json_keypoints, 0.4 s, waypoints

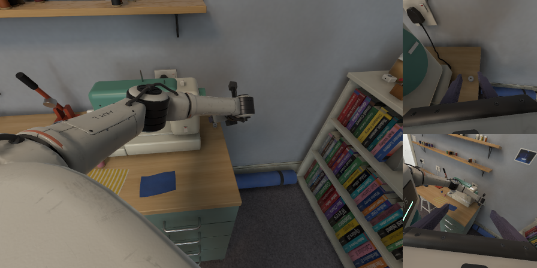R 334 -65 482, 32 84 -44, 95 -31 9, 128. L 688 414 62, 38 60 -70, 85 -53 0, 47. Camera 134 52 585, 57 46 -68, 63 -78 0
{"right": {"points": [295.4, -165.6, 534.4, 263.6, -41.6, 475.3, 403.7, -87.6, 489.0]}, "left": {"points": [642.9, 342.0, 146.1, 716.7, 396.6, 61.8, 659.4, 432.3, 61.8]}}

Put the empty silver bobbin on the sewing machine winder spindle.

{"right": {"points": [295.4, -165.7, 534.4, 263.7, -41.7, 475.3, 403.7, -87.7, 489.0]}, "left": {"points": [648.0, 360.0, 106.6, 721.0, 411.9, 21.6, 673.6, 446.1, 21.8]}}
